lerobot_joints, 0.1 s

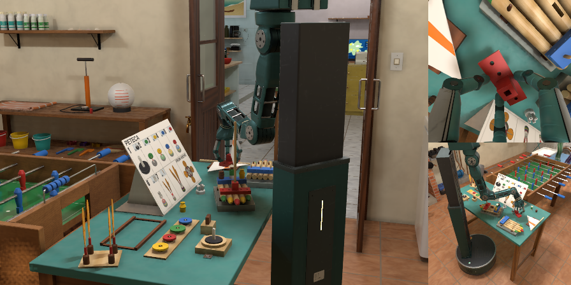R joints 6 8 99 -20 -73 -150, 474 -76 86, -1 0 -100, -81 58 1, 45, tips 0 -29 151, 33 19 153, -22 13 151. Torso joints 793. Base. Camera -1272 1100 668, 82 -52 -23, -54 -84 -1
{"j1.pos": 5.7, "j2.pos": 7.7, "j3.pos": 99.4, "j4.pos": -19.8, "j5.pos": -72.6, "j6.pos": -150.1, "grip.pos": 30, "thumb_x.pos": 0.0, "thumb_y.pos": -28.7, "thumb_z.pos": 151.0, "index_x.pos": 32.8, "index_y.pos": 18.9, "index_z.pos": 153.1, "middle_x.pos": -22.5, "middle_y.pos": 13.0, "middle_z.pos": 150.7, "t1.pos": 793.0, "forward.pos": 0.0, "left.pos": 0.0, "turn_left.pos": 0.0}

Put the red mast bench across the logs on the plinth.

{"j1.pos": 8.9, "j2.pos": 9.1, "j3.pos": 100.0, "j4.pos": -26.2, "j5.pos": -79.1, "j6.pos": -141.1, "grip.pos": 21, "thumb_x.pos": 0.0, "thumb_y.pos": -23.4, "thumb_z.pos": 149.4, "index_x.pos": 14.7, "index_y.pos": 8.9, "index_z.pos": 147.1, "middle_x.pos": -14.2, "middle_y.pos": 8.7, "middle_z.pos": 147.6, "t1.pos": 793.0, "forward.pos": 0.0, "left.pos": 0.0, "turn_left.pos": 0.0}
